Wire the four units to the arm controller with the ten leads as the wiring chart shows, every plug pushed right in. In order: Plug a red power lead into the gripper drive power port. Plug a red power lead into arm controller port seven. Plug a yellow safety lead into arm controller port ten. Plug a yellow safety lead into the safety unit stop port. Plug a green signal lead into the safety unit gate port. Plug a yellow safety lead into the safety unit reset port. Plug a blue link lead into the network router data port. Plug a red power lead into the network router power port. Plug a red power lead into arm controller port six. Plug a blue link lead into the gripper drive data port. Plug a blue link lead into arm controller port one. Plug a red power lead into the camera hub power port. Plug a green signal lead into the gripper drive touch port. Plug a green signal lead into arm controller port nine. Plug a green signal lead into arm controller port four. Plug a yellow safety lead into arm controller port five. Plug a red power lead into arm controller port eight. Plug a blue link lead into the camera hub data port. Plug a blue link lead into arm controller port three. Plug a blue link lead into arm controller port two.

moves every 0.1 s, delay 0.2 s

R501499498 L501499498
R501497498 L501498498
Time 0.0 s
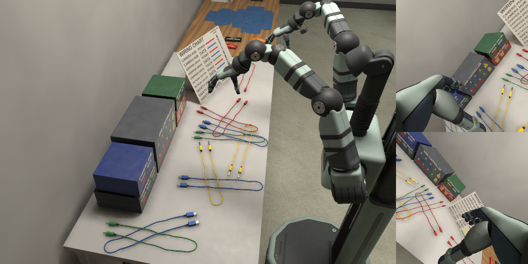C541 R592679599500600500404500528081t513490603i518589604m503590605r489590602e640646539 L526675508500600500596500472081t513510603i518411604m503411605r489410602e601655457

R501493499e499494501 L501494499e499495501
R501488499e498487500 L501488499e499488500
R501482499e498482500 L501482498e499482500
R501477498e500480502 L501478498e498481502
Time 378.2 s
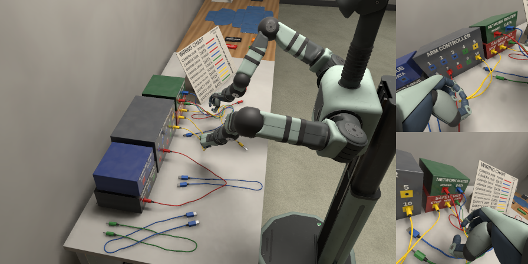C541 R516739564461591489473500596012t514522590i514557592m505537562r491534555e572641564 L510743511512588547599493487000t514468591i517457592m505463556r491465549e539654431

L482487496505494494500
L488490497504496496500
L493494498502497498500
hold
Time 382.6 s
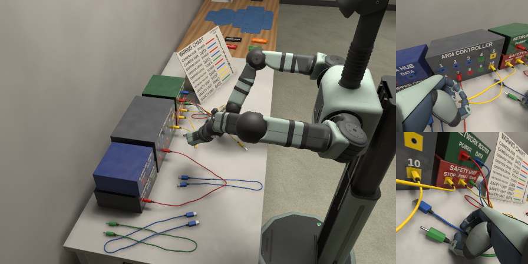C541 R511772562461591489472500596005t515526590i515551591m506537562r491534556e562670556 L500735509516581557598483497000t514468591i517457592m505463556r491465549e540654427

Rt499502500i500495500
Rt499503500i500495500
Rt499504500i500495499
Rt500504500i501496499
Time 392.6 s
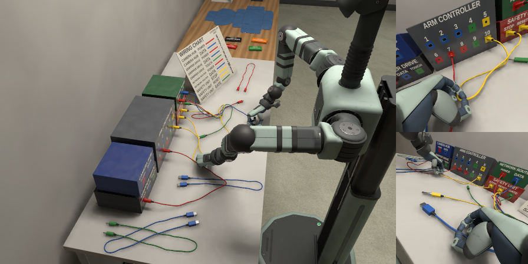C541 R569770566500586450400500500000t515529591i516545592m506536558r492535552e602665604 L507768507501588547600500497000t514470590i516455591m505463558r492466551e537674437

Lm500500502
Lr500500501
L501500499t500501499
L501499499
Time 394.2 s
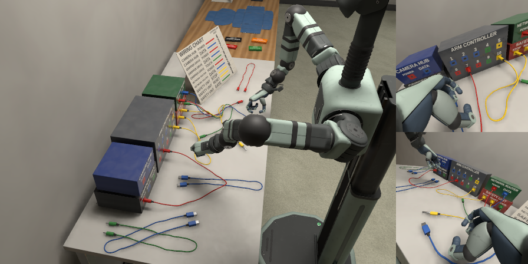C541 R569746566500586450400500501015t514520591i514559592m506536563r492534555e605642598 L505739495505587549600495500016t514480590i514441591m505463562r492466555e541652422

L500468463506494489500
L500469463505494489500
R501499499 L500469463505494489500
L501469463505494489500
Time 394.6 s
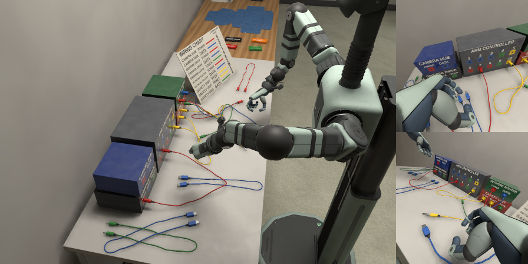C541 R569745565500586450400500500015t514520591i514559592m506536563r492534555e606640597 L505725479514581557597479507016t514480590i514441591m505463562r492466555e550645402

L500468463505494489500
L500468463505494489500
L500468463505494489500
L500468463505494489500
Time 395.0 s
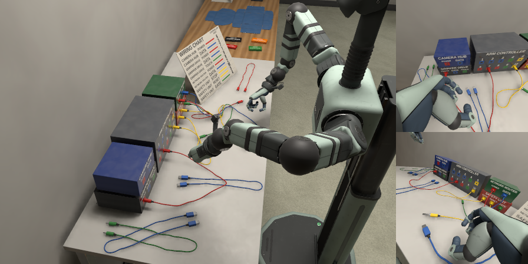C541 R569745565500586450400500500015t514520591i514559592m506536563r492534555e606640597 L505710463521573565591462514016t514480590i514441591m505463562r492466555e562642387

L501468463505494489500
L501469464505494489500
L500469463505494489500
L501470464505495490500e507497498
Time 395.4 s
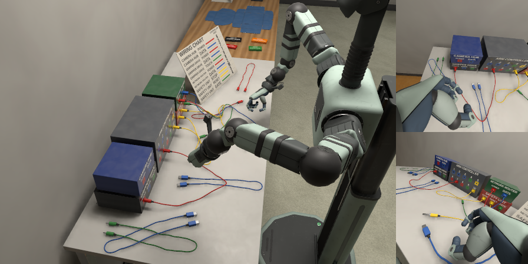C541 R569745565500586450400500500015t514520591i514559592m506536563r492534555e606640597 L505696446526563573582446518016t514480590i514441591m505463562r492466555e571642379

L501474471504496492500e503496501
L501481479503496494500
L501489490501498496500
hold
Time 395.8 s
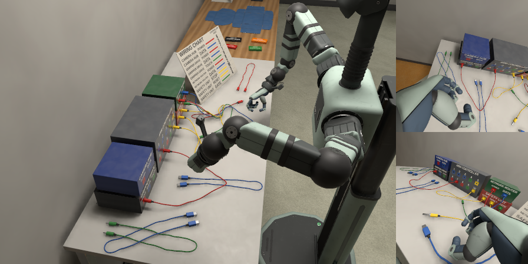C541 R569744565500586450400500500015t514520591i514559592m506536563r492534555e606640597 L506683431528553580571433520016t514480590i514441591m505463562r492466555e576641377

hold
L501500500
hold
hold
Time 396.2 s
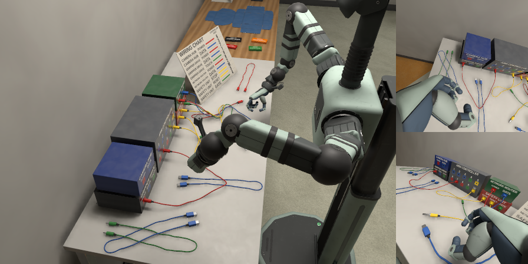C541 R569745565500586450400500500015t514520591i514559592m506536563r492534555e606640597 L506682431529553580570432520016t514480590i514441591m505463562r492466555e576640377

L501500500
L501501500
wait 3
R506497506t500501500
R513495513500502500500
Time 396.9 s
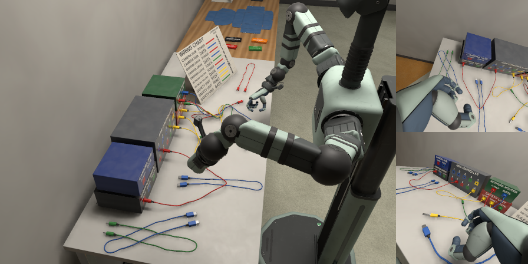C541 R569745565500586450400500500015t514520591i514559592m506536563r492534555e606640597 L505683431529553580570432520016t514480590i514441591m505463562r492466555e576640377

R522492523499504500500
R529489532498505500500
R533490536498505500500
R533492537499505500500
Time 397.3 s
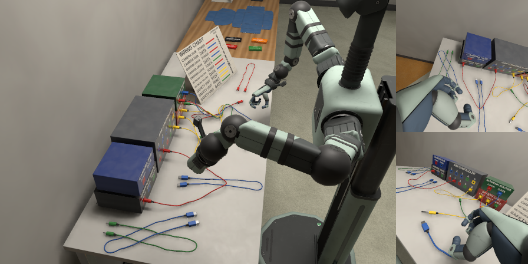C541 R574743571498586449400500504015t514520591i514559592m506536563r492534555e610638598 L505683430529553580570432520016t514480590i514441591m505463562r492466555e576640377

R533494537499505500500
R533496537498505501500
R533498537498505501500
R533500536499505500500
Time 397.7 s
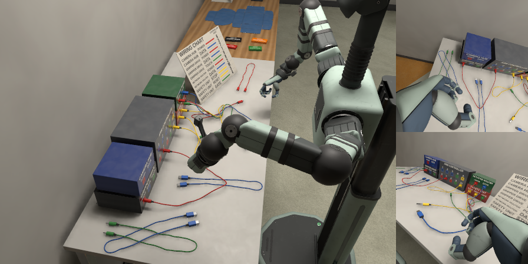C541 R589739587494585448401500512015t514520591i514559592m506536563r492534555e620636600 L506682431529553580570432520016t514480590i514441591m505463562r492466555e576640377

R533503536499505500500
R533505536499505500500
R534507537499505500500
R534510538499506501500
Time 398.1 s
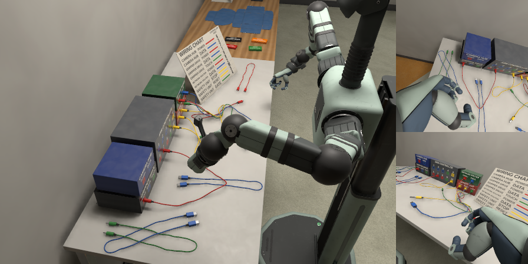C541 R603739604489584446402500519015t514520591i514559592m506536563r492534555e630642604 L506682431529553580570432520016t514480590i514441591m505463562r492466555e575640377

R533513537499506501500
R531514533499505501500
R524511525499504501500
R515508516499503500500
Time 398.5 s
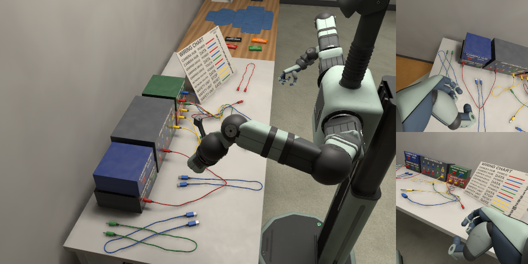C541 R617744621484583446404500527015t514520591i514559592m506536563r492534555e643655609 L506682431529553580570432520016t514480590i514441591m505463562r492466555e575640378

R507504507
R502500501
hold
hold
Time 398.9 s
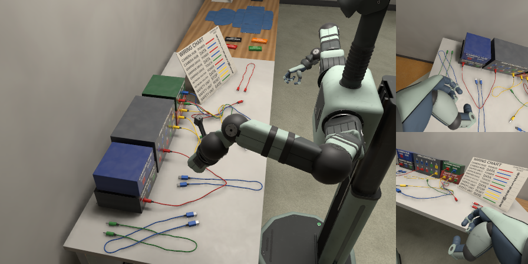C541 R624748629482581445405500531015t514520591i514559592m506536563r492534555e649667610 L506682431529553580570432520016t514480590i514441591m505463562r492466555e575640378

hold
B506498500
B517496500
B529493500
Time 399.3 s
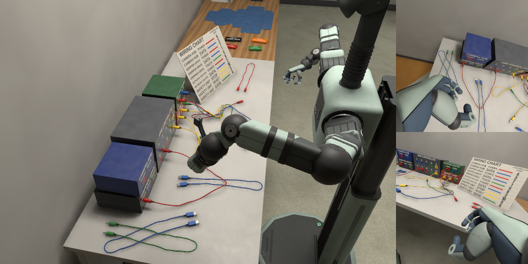C541 R624747629482582445405500531015t514520591i514559592m506536563r492534555e649666610 L506683431529553580570432520016t514480590i514441591m505463562r492466555e575640378

B539491500
B547489500
B551487500
B552487501
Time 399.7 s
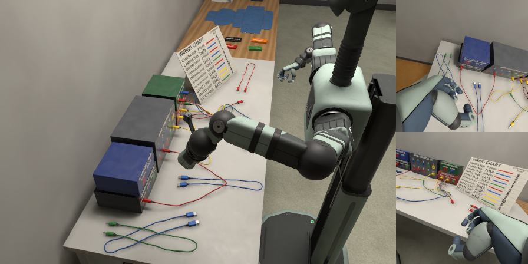C541 R614747634482582445405500531015t514520591i514559592m506536563r492534555e638666615 L496682435528553580571432520016t514480590i514441591m505463562r492466555e564640383

B551488501
B546489500
L503499497 B539490500
B529493500
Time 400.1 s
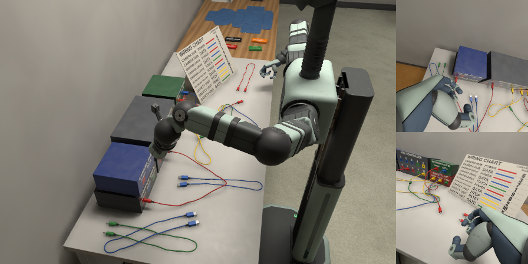C541 R592748644482582445405500531015t514520591i514559592m506536563r492534555e617666625 L473683446529553580570432520016t514480590i514441591m505463562r492466555e543640393

B518496500
hold
hold
hold
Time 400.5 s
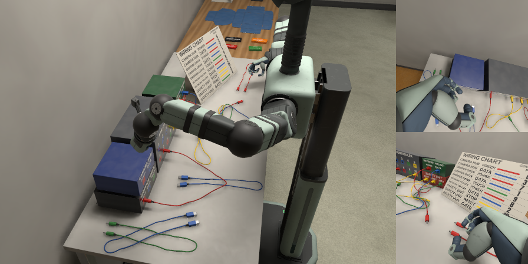C541 R579748651482582445405500531015t514520591i514559592m506536563r492534555e604666631 L460683453529553580570432520016t514480590i514441591m505463562r492466555e531640399

hold
hold
hold
hold
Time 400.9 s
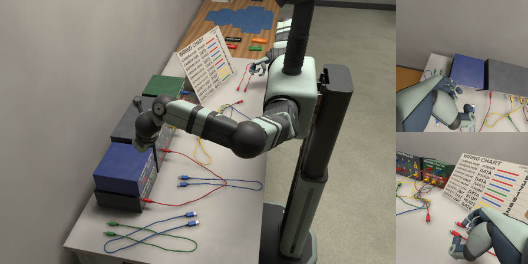C541 R580747650482582445405500531015t514520591i514559592m506536563r492534555e604666631 L462682452528553580571432520016t514480590i514441591m505463562r492466555e531640399

hold
hold
hold
R499503499
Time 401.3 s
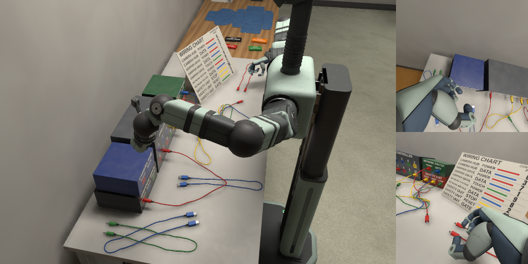C541 R579747650482582445405500531015t514520591i514559592m506536563r492534555e604666631 L461682452528553580570432520016t514480590i514441591m505463562r492466555e531640399

R498506499
R499509500
R499511500
R499510499
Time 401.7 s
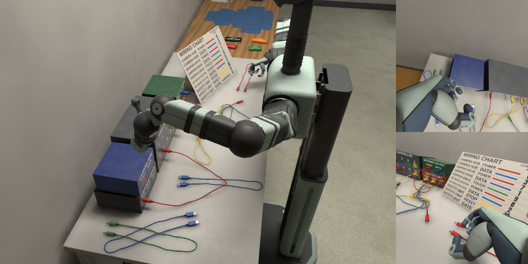C541 R579749650482582445405500531015t514520591i514559592m506536563r492534555e604667631 L461683452528553580570432520016t514480590i514441591m505463562r492466555e531640399

R500507499501500500500
R501504499
hold
hold
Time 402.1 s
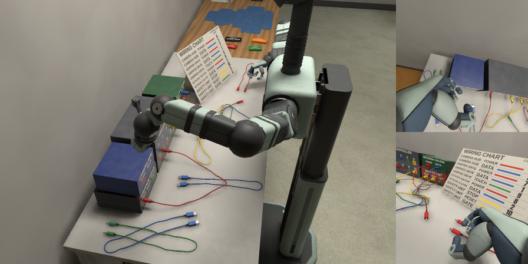C541 R578753650482582445405500531015t514520591i514559592m506536563r492534555e605670631 L461682452528553580570432520016t514480590i514441591m505463562r492466555e531640399

hold
R495505502i500499500
R489512504t501503499i501497499m500500499r500500499e498513501
R483519507500499500500t500501500i500499500r500501500e498520499
R481524508t500501500i500499500
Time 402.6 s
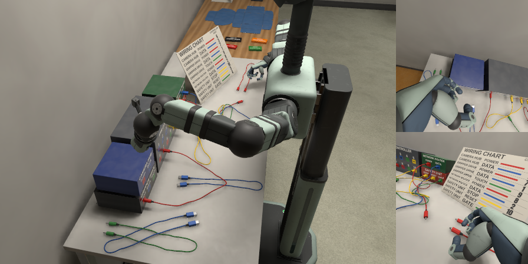C541 R577755651482582446405500531015t514520591i514559592m506536563r492534555e605671631 L461682452528553580570432520016t514480590i514441591m505463562r492466555e531640399

R485524506500499500500t500503499i500497499m500500499r500500499
R491523504t500500499i500499500m499500500r500499500
R497519502t500499500
R500515500i500501501m500500501r500500501
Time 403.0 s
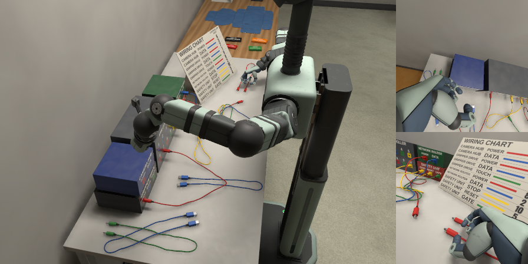C541 R570765654483582445404500529011t514523590i514556591m506536562r492534555e606681631 L461682452528553580570432520016t514480590i514441591m505463562r492466555e531640399

R500509499e504504498
R501505499
hold
hold
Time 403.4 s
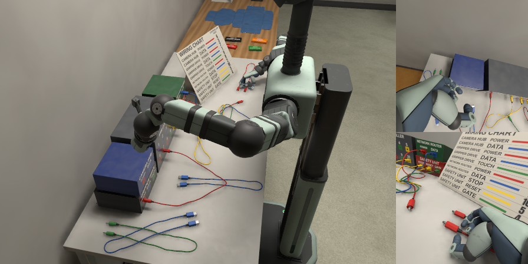C541 R569772654483582445404500529012t514522590i515556592m505536562r492534556e608688629 L461682452528553580570432520016t514480590i514441591m505463562r492466555e531640399

hold
R500500500
R501501500
R501501499
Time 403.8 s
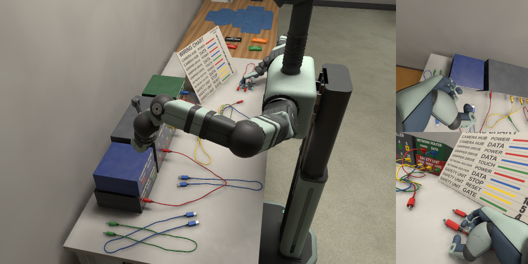C541 R569772654483582445404500529012t514522590i515556592m505536562r492534556e608688629 L461682452528553580570432520016t514480590i514441591m505463562r492466555e531640399

hold
hold
Ri500501500
R501500499i499501500
R501498499
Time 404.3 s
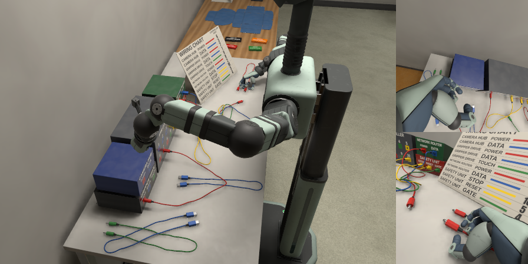C541 R569773654483582445404500529012t514522590i515556591m505536562r492534556e608688629 L461682452528553580570432520016t514480590i514441591m505463562r492466555e531640399

Rt500503500i500497500
R501498499t500505500i500495500
hold
Ri500495500
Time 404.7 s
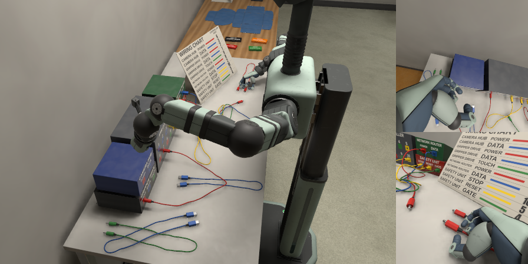C541 R569772654483582445404500529010t514523590i514555592m505536562r492534556e608688629 L461683452528553580570432520016t514480590i514441591m505463562r492466555e531640399

Ri500495500
Rt500501500i500495500
Rt500502500i501495500
Rt500503500i501495500
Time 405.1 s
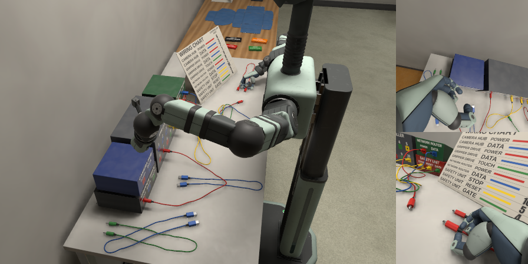C541 R569772654483582445404500529003t514527590i515550592m505536562r492534556e608687629 L461682452528553580570432520016t514480590i514441591m505463562r492466555e531640399

Rt500504500i501495499
Rt500504500i500495499
Rt500502499i500497499
Rt501506497i501494496m500500498r500500498
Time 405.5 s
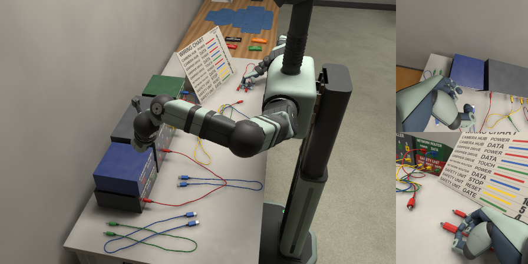C541 R569772654483582445404500529000t514529591i516545592m505536562r492534556e608687629 L461682452528553580570432520016t514480590i514441591m505463562r492466555e531640399

Rt501510495i502490494m500500497
Ri502490494r500500497
R500498499m500500497
R500496499t502511494i502490493r500500498
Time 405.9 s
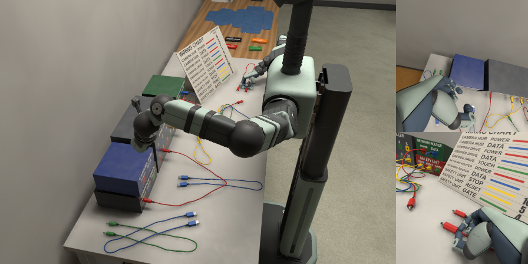C541 R569772654483582445404500529000t514530591i516544592m506537560r492534554e608687629 L461682452528553580570432520016t514480590i514441591m505463562r492466555e531640399

R501490500m500500497r500500498
R501482499r500500498
R500479499
R500481499m500500497r500500498
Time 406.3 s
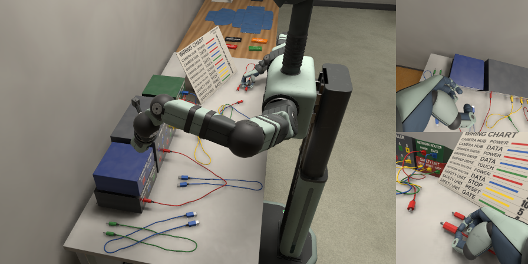C541 R569768654483582445404500529000t514530591i516544592m506537557r492534551e607683630 L461682452528553580570432520016t514480590i514441591m505463562r492466555e531640399

R500487499
hold
Rm500501499r500501498
hold
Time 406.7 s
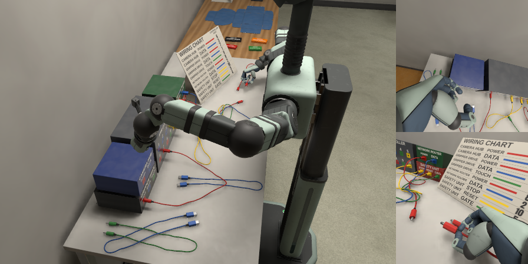C541 R569762654483582445404500529000t514530591i516544592m506537554r492534549e604679631 L461682452528553580570432520016t514480590i514441591m505463562r492466555e531640399

hold
R500494499
R499486498500502500500m500500499r500501499
R495475496500505499500
R489465493499507499500e474457502
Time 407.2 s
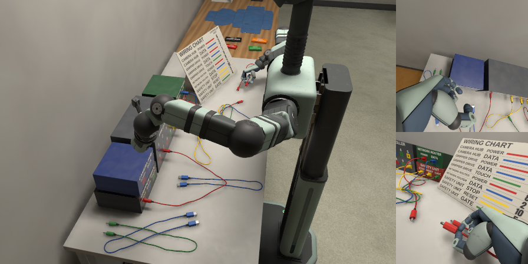C541 R569762654483582445404500529000t514530591i516544592m506538553r492535547e604678631 L461682452528553580570432520016t514480590i514441591m505463562r492466555e531640399

R484459490499510499500e473448497
R481456489499513499500e473446492
R478458487499514498500e472448487
R473462484498514498500e471451482
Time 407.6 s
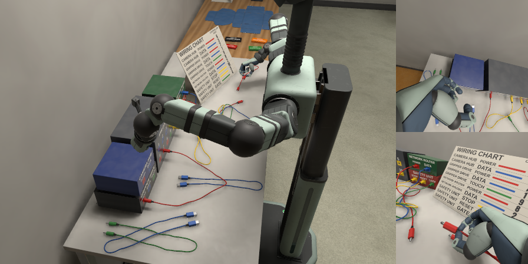C541 R564748652478582447408502540000t514530591i516544592m506537552r492536547e594661632 L461683452528553580570432520016t514480590i514441591m505463562r492466555e531640399

R469467482498514498500
R465470482498514498500
R463474480498514499500e467467473
R461477479498514499500e464471470
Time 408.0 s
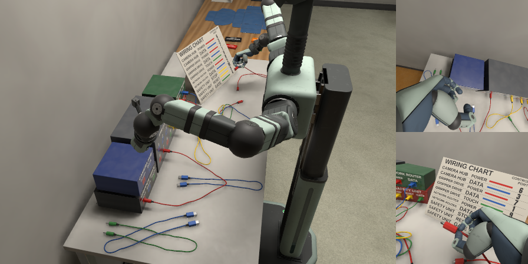C541 R549729645468582452422506562000t514530591i516544592m506537552r492536547e577634621 L461682452528553580570432520016t514480590i514441591m505463562r492466555e531640399

R459481478498514499500e465474466
R458484478498513499500
R458486478498513499500
R458488478498513499500
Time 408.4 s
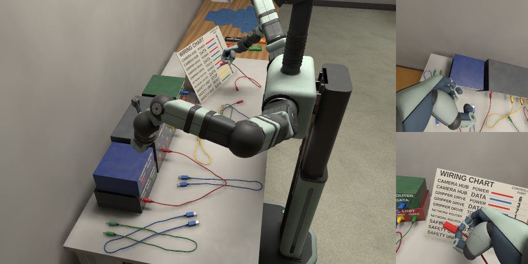C541 R533720637461581457435509576000t514530591i516544592m506537552r492536547e566625610 L461683452528553580570432520016t514480590i514441591m505463562r492466555e531640399

R458492478497513500500
R457494478497514500500e469493453
R457495478498514500500
R458496477498514500500
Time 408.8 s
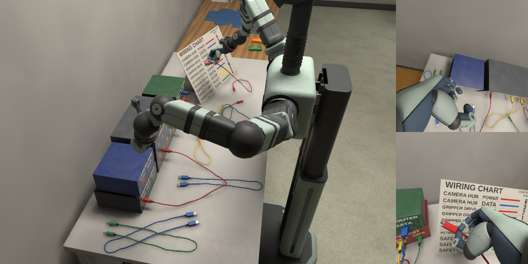C541 R514715628454581463452513587000t514530591i516544592m506537552r492536547e552618592 L461683452528553580570432520016t514480590i514441591m505463562r492466555e531640399

R457498477497515500500
R457499478497515500500e480510450
R458500479497516500500e491506465
R461502480497517500500e496503481
